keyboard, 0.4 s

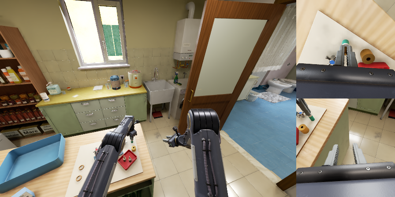R 144 682 521, -51 64 58, 75 0 66, 34. L -148 761 584, 0 100 0, 71 0 -70, 5. Base. Camera 822, 0 51 86, 100 0 0

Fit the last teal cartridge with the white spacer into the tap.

L> a4 r15 s3 x5
